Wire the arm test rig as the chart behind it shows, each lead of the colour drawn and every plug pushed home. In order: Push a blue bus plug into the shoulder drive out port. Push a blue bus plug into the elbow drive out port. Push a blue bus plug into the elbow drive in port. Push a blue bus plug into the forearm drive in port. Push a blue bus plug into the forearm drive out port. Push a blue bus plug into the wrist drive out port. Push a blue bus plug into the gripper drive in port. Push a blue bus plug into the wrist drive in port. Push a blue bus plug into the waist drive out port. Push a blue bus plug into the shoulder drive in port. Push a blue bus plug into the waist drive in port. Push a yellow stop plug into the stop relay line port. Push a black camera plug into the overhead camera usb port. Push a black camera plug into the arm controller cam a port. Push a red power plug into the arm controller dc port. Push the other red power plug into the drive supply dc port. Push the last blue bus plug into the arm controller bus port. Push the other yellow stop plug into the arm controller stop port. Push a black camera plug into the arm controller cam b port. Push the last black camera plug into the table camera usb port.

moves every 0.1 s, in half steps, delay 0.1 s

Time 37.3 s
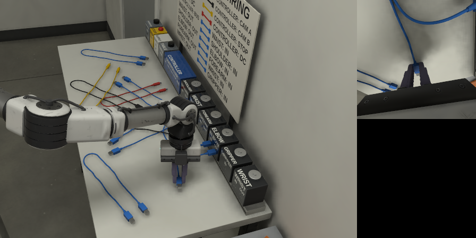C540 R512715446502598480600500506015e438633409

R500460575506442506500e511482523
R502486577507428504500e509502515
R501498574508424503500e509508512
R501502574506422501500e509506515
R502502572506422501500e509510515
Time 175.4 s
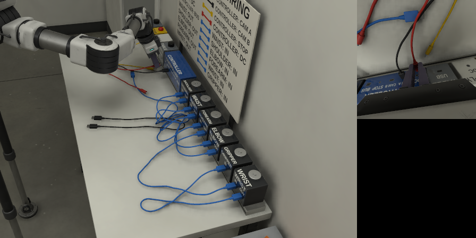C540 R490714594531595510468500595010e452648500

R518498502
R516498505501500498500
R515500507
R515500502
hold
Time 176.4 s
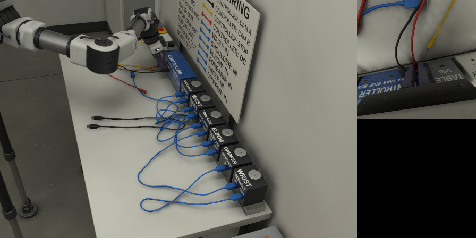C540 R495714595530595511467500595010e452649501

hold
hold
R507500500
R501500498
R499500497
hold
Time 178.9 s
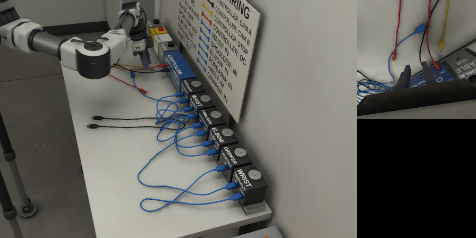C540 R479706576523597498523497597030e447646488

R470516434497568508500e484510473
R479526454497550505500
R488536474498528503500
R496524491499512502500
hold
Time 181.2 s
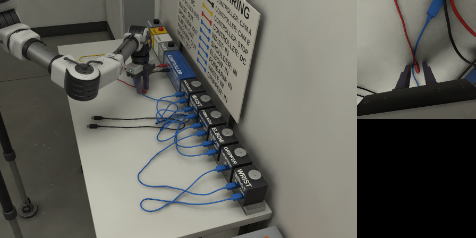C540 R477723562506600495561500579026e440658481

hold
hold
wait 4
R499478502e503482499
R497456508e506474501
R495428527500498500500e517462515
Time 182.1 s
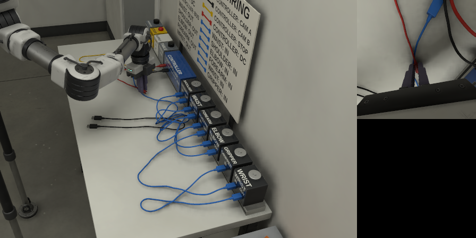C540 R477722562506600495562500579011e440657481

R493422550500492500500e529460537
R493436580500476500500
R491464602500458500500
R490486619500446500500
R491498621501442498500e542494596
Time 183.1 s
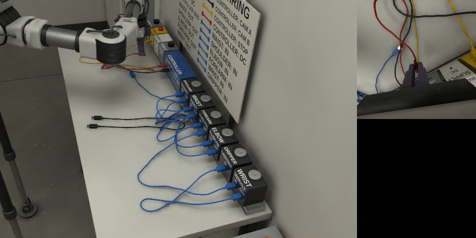C540 R473707607508600500499500600011e457649517

R511522596502456497500
R523532561501474498500
R528532531501488498500
R521522508
R511508502
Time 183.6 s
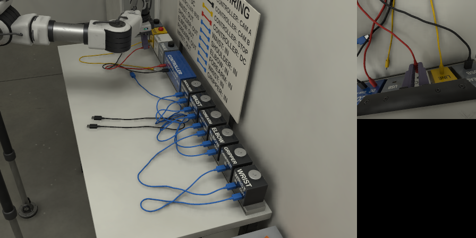C540 R476712627510599503468500595010e458651535

hold
hold
hold
R509502496
R519502493500502500500
R522502495
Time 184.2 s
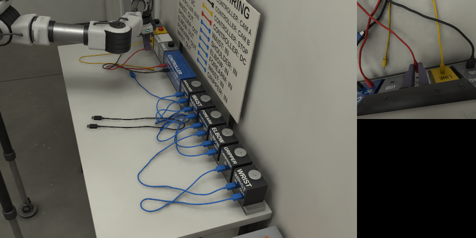C540 R478714627510599504468500595011e458652535

R518500502
R514500504
R514500504
R514500504
hold
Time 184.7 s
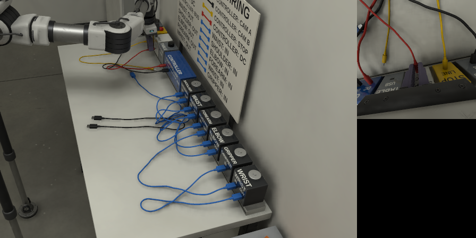C540 R481714627509600503468500595011e458652536

hold
hold
R511502502501500494500
R511502502503500492500
hold
hold
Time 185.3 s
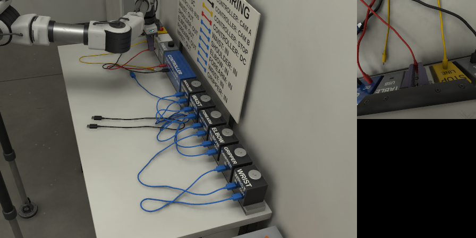C540 R481714627511599504468500595011e458652536

R511500502499502502500
R511498502497502508500
Re500492507
R511500502501500498500
R511502502503500492500
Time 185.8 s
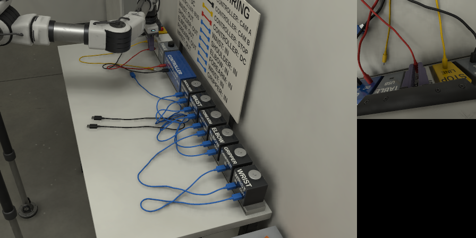C540 R481713627506600502468500595011e458651537

R511502502504500490500
hold
hold
hold
R499500497
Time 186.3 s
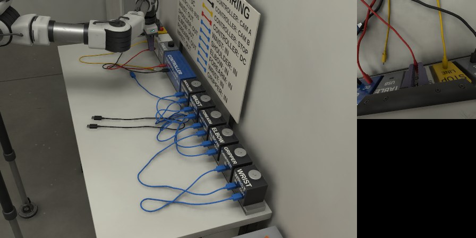C540 R481714627509600503468500595011e458651536

R489502495
R478502498
R472504504
hold
hold
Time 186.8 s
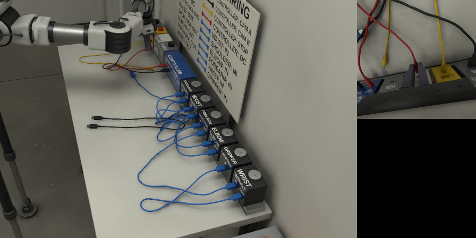C540 R477714627511599504468500595011e458652535

R500500500
hold
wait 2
R509500496499500497500
R519502493500500496500
R523502493
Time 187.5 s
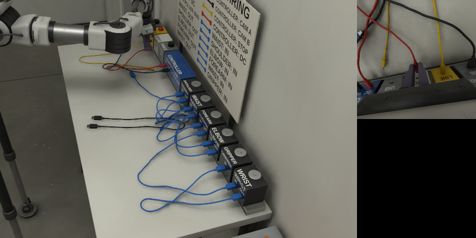C540 R478714627512599503468500595011e458651535

R519502500
R516500505
R517500506
R519500507
hold
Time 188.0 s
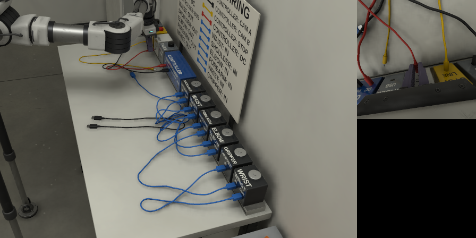C540 R480714626510599503468501595011e458652536

hold
R505500503
R493500500e501492484
R480498502
R472496504
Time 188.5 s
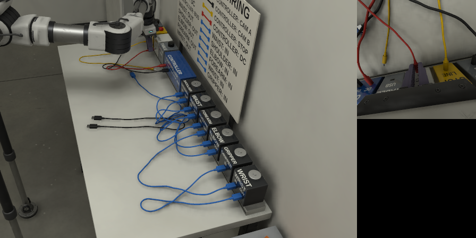C540 R480714627512599504468500595011e458652535

R478496505
hold
hold
hold
hold
R509500496500500504500
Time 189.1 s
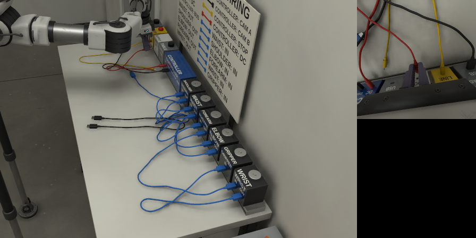C540 R476714627512599504468500595011e458651535

R520500494499500506500
R524500496499500506500
R518500502
R516500505
R513500506
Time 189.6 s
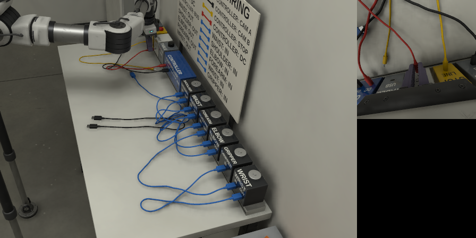C540 R481714627509600503468500595011e458652536

R511500505
hold
hold
hold
R514502504
R519502507
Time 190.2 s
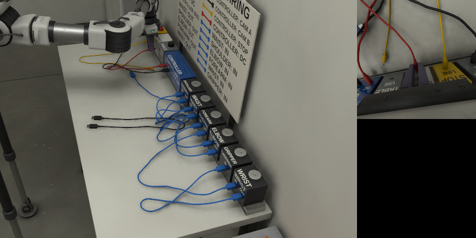C540 R481714627508600503468500595011e458652537

R521502508
R519502507
hold
hold
R508500503
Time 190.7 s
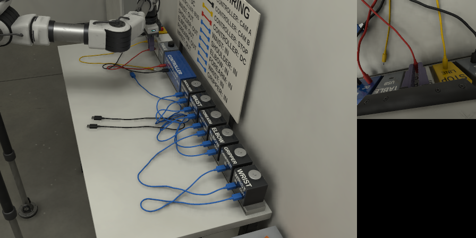C540 R482714627506600502468500595011e458652538

R501500498
R498500499
hold
hold
R500498500500500500519
hold
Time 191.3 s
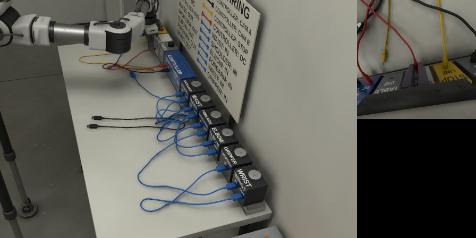C540 R482714627509600503468500595011e458652536

hold
hold
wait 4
R500500500500500500470
hold
hold
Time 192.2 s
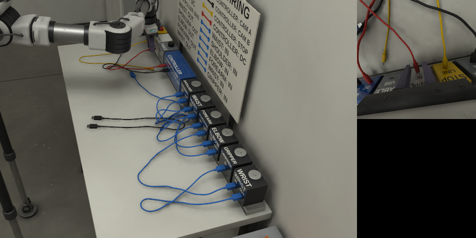C540 R481714627509600503468500595029e458652536

hold
hold
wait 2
R498500499
hold
hold
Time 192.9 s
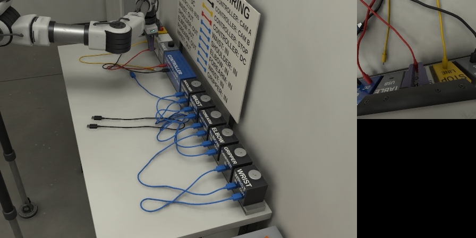C540 R481714627509600503468500595011e458652536

hold
R504500500e500492500
R509500501
R514500504
R517500506
hold
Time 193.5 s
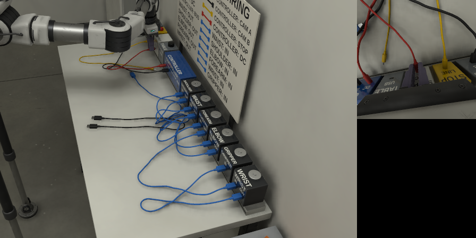C540 R482714627507600503468500595011e458651537

hold
hold
R507500500
R499500497
hold
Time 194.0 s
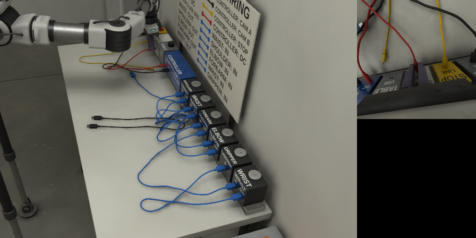C540 R482714627508600503468500595011e458651536

hold
R499498497
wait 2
R499498497498500499520
hold
R501498498
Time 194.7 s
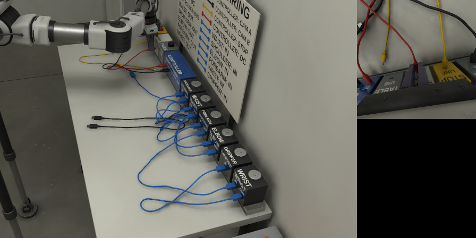C540 R481714627509600503467500594011e458651536

hold
hold
hold
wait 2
R500504500503500495500
R500506500505500489500
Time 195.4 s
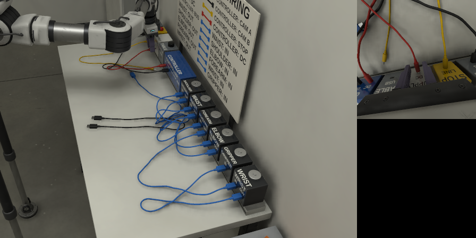C540 R482713627509600503468500595031e458651536

R498508499505502484500
R500506500507502485500
R500506500504500490500
hold
R499500502
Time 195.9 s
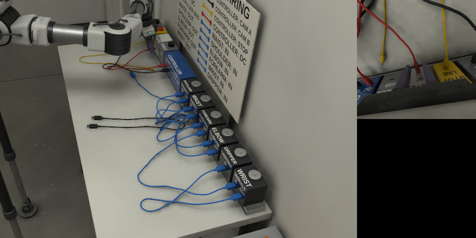C540 R481715627520598507468500595031e458652533

hold
hold
R500500500500500500469
hold
hold
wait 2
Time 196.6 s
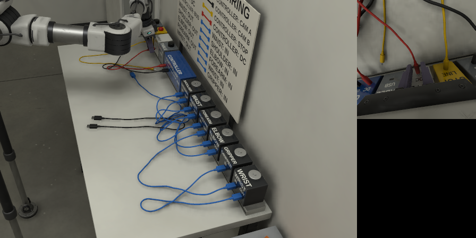C540 R481715627520598507468500595015e458652533

hold
hold
hold
R498498499500500504500
R498498499499500506500
R500498500497500508500
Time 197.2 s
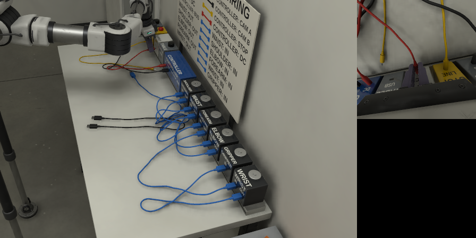C540 R481715627517598507468499595011e458652533

R503498499497500505500
R508498503
R512500503e500492507
R516500505
R520500505
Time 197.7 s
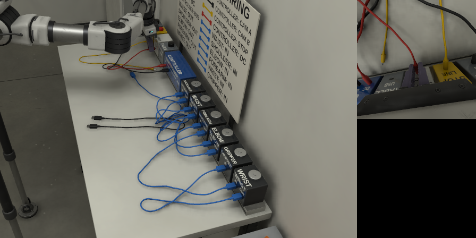C540 R481715627514599504467500595011e458651535

hold
hold
hold
R504500500
R498500499
hold
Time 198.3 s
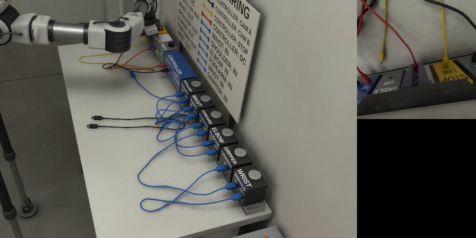C540 R483715628514599505468500595011e458651535

hold
R499500497500502500519
hold
hold
R498500499500500500500
hold
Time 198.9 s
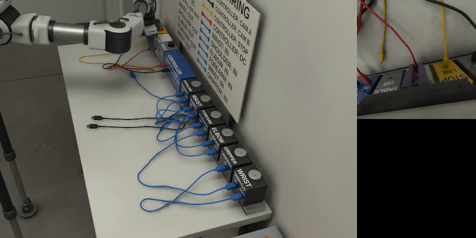C540 R483715627515599505468500595013e458651535

hold
hold
hold
R495482497
R485464493500498500500
R463454477500490500500e502474473
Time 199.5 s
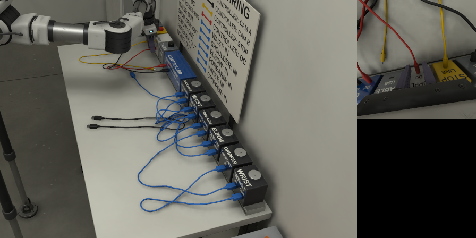C540 R481711627515599505468500595030e458650534

R443464460499476502500e501478453
R449478442498456503500e497486432
R467490435497436505500e493494420
R480500429498426503500
R482502430498424503500
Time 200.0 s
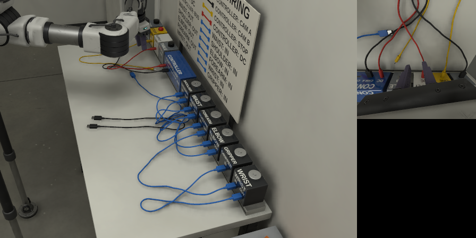C540 R471706613510599510433500574030e457647517

R482500430501424503500
R484500431502424501500e477506423
R485500429503424499500e472506419
R484500431506424499500e468506422
R484508431506426499500e466512425
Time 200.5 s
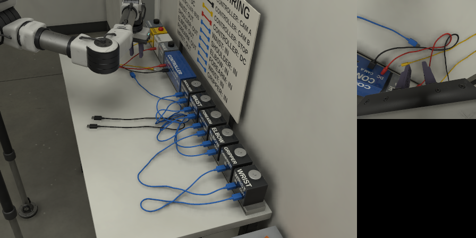C540 R467706596502599516402499518030e451649497

R487516438506432499500
R490526456504452498500
R493532477503472499500
R498526492
R501512498
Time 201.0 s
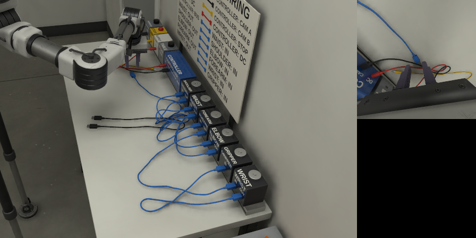C540 R465711587496598520402500481030e445653487

hold
hold
hold
R501504498500494500500
R503508499500486500500
R504514498500476500500
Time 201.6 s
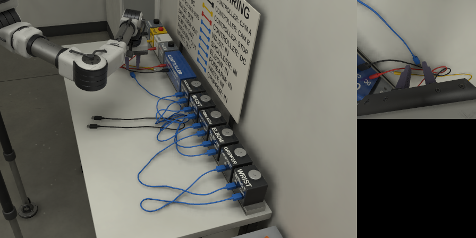C540 R465713586495598519403500477030e445655487

R506518499498470499500
R503532502500470500500e503508507
R501544506500476500500
R499548506500486500500
R499540506
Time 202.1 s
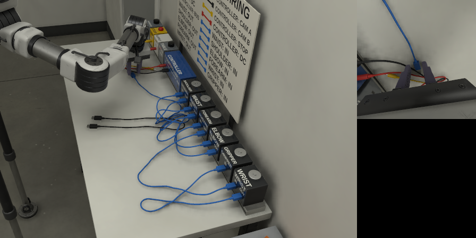C540 R466721587491598518410500457030e446658489

R498524503
R496510502
hold
hold
R497502501500500500470
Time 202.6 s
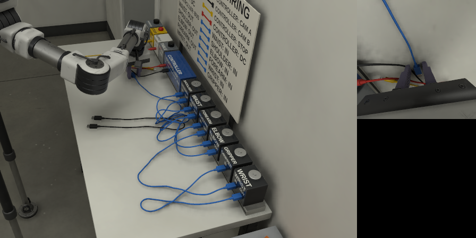C540 R466724587492598518410501457030e446659490

R497500501
hold
hold
hold
hold
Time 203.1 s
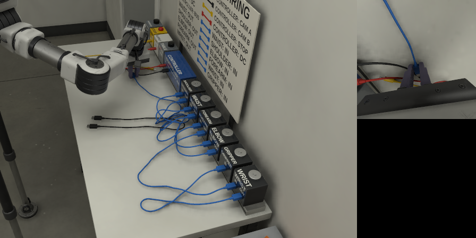C540 R465724588492598518410501457015e446659490

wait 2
R502482497
R505462491
R515436479
R524426468499506502500e493458477
R534434457497528501500e490456475
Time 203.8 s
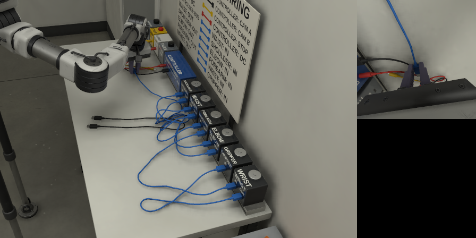C540 R468713584492598518409500458015e445654487

R539458451493552500500e486464470
R539482451494566499500e484480473
R538496458494572499500e486484477
R534502460497572498500
R534502460497572498500
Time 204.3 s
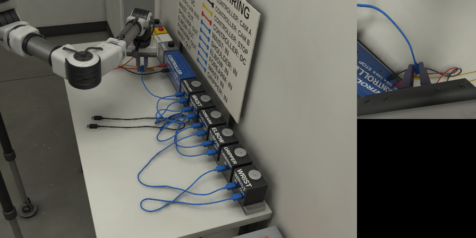C540 R477708573501599515401500511015e441648480

R535500458498572496500
R537502459499574497500e487492483
R534502460502574497500
R534502460503572495500
R534502460504572493500
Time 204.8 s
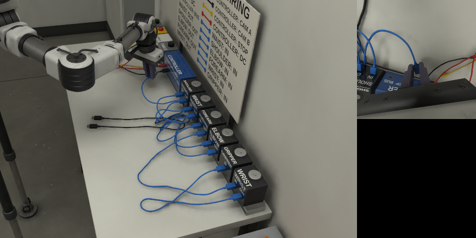C540 R486708562512599510426502567015e438648475

R536504461506570494500e486506484
R541512469509564494500e490508489
R547524477508554495500
R543532491505532496500
R534530502501514498500
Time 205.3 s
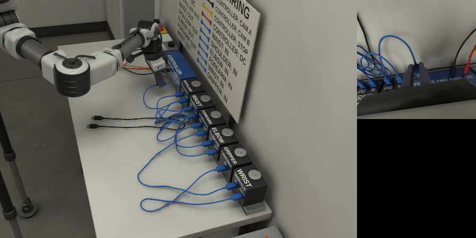C540 R496712556520598507467500594015e436651474

R517518506
hold
hold
R500500500
hold
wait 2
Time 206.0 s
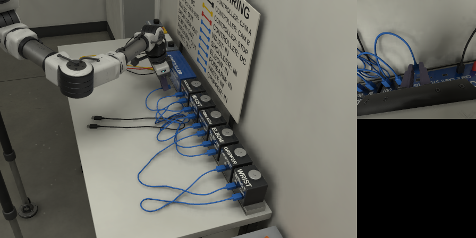C540 R499714556521598507468500595015e437653476

R512498496500500504500
R523496493499498506500
R526498495499498506500
R521500501
R518500504
R521498508
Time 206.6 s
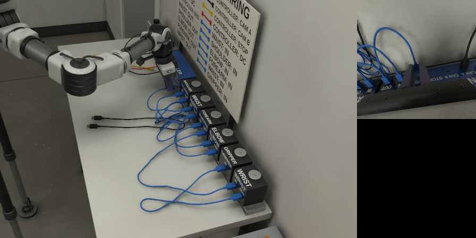C540 R503714556517598506467500594015e440652479

R528500508
R526502507
hold
R515502502500502496500
hold
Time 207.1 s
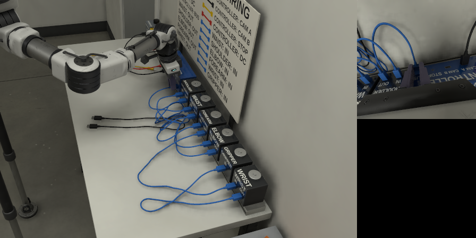C540 R506714557516599506467500594015e442652481

hold
R507500500e498494496
R499500497e495492492
hold
R498498499
R498498499
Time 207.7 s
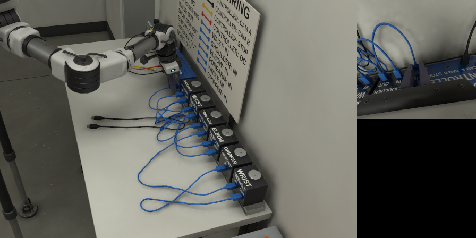C540 R506714557518598506468500595015e441652480

hold
hold
R499498497500500500515
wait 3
R498498499
hold
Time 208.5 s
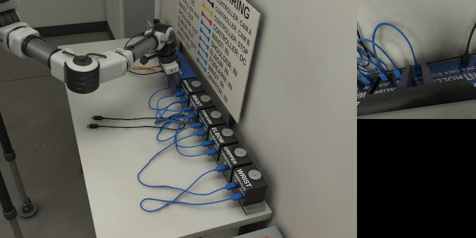C540 R505714556518598506468500595030e441651480

hold
hold
R492480497
R482462498
R459458510500506500500
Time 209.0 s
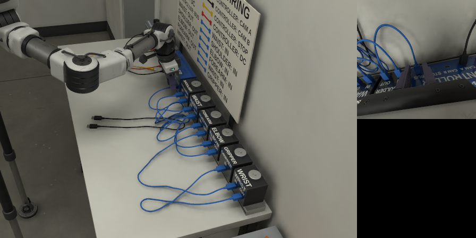C540 R504710556518598506468500595030e440650479

R437470529498516499500
R435484563499524497500e517486522
R448492592499530494500e537490554
R455498606499534494500e548492574
R458500610500536493500e549498584
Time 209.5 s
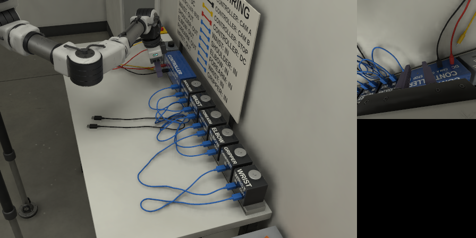C540 R491705570521598502485501599030e443647483

R456500609503536492500e546500592
R456500609503536492500e542502599
R458506606503534492500e536508605
R462512596503530492500e528508602
R473530566500522496500e517518572
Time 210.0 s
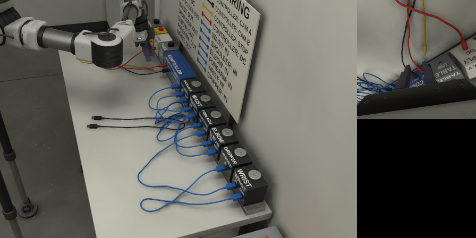C540 R480707599528596495518500598030e456648512

R487534537501512498500e507518537
R495526511
R498512503501500498500
hold
hold
